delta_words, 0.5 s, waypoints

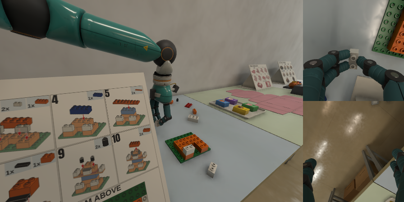R 501 45 -28, 0 100 -1, -87 0 49, 126, tips 0 -75 146, 12 74 147, -12 74 147. L 30 220 336, -2 100 6, 54 6 -84, 9, tips 0 13 144, 12 -13 146, -12 -13 146. Base. Head 22 22. Camera 293, 0 38 92, 100 0 0

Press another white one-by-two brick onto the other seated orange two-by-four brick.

R right 0 tipaway 0i500500500m500500500 L right 107 near 58 tipaway 1 cw 7 close 9t500470481i500524487m500525487 B500500500
